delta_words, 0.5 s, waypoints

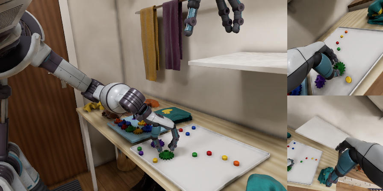R 183 -7 608, 0 100 0, 92 0 38, 119, tips 21 -14 152, 30 130 154, 6 130 155. L 56 466 835, 2 100 1, -97 2 -23, 30, tips 21 -33 153, 33 -84 155, 9 -83 154. Camera 518, -2 26 96, 100 8 0

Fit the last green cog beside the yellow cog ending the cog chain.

R right 0t500500500i500500500 L down 17 away 1 close 5t501498501i500502499m500502500
